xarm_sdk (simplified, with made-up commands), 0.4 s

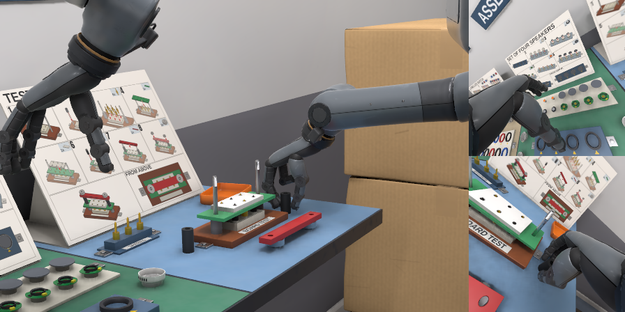R 397 -571 24, 0 0 -100, 94 -34 0, 22, tips 16 28 124, 25 66 125, 6 66 125, -13 41 60. L 606 -30 217, 0 0 -100, -100 1 0, 96, tips 17 13 122, 29 -106 123, 6 -107 125, -18 -107 121. Camera 181 862 419, 21 -96 -20, -98 -21 -3
right.set_servo_cartesian([397.4, -570.9, 24.4, 179.8, 0.0, 69.9])
right.set_gripper_position(192)
right.move_thumb(16.3, 28.0, 123.5)
right.move_index(25.2, 65.9, 124.5)
right.move_middle(5.6, 66.4, 124.6)
right.move_ring(-13.4, 41.5, 60.0)
left.set_servo_cartesian([605.5, -30.1, 216.6, 179.8, 0.0, -90.5])
left.set_gripper_position(850)
left.move_thumb(16.9, 12.6, 122.0)
left.move_index(29.1, -106.0, 123.5)
left.move_middle(5.6, -106.9, 124.6)
left.move_ring(-18.0, -107.0, 121.0)

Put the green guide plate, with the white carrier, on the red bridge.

right.set_servo_cartesian([397.7, -571.1, 45.7, 179.8, 0.0, 69.9])
right.set_gripper_position(198)
right.move_thumb(16.4, 27.5, 123.5)
right.move_index(25.0, 66.1, 124.5)
right.move_middle(5.6, 66.6, 124.5)
right.move_ring(-13.4, 40.5, 65.4)
left.set_servo_cartesian([605.6, -30.2, 216.6, 179.8, 0.0, -90.4])
